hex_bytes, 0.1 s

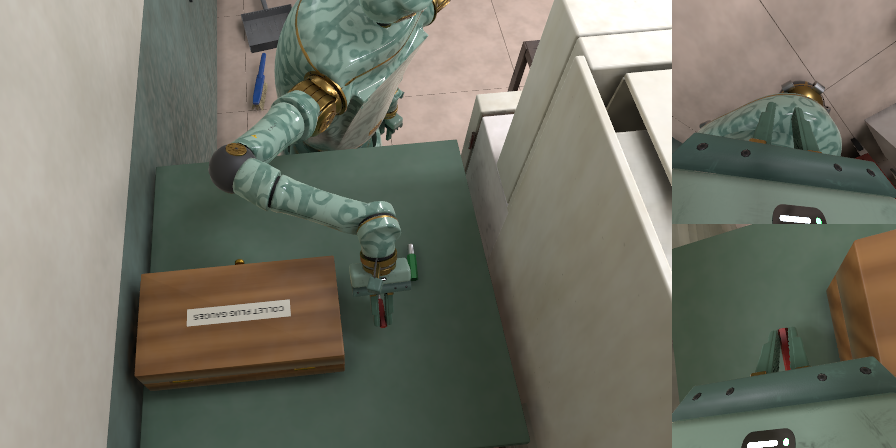R 67 1156 447, 7 84 -53, -99 0 -12, 14. L 138 1767 1381, 0 100 1, 68 1 -73, 24. Base. Camera 2086, -2 87 50, 100 2 0

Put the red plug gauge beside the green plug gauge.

6D97D07917E0812837FEF800800800800800800C85800800800
